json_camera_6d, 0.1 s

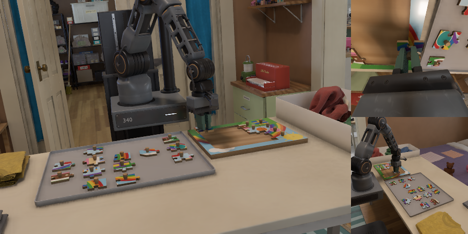R 96 27 1224, 8 96 26, -88 19 -43, 11. Base. Camera 424, -9 -96 -26
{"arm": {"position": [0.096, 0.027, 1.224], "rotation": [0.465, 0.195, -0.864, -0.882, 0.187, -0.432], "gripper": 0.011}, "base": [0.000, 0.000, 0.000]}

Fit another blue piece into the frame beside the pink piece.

{"arm": {"position": [0.153, 0.023, 1.226], "rotation": [0.472, 0.189, -0.861, -0.877, 0.200, -0.437], "gripper": 0.000}, "base": [0.000, 0.000, 0.000]}
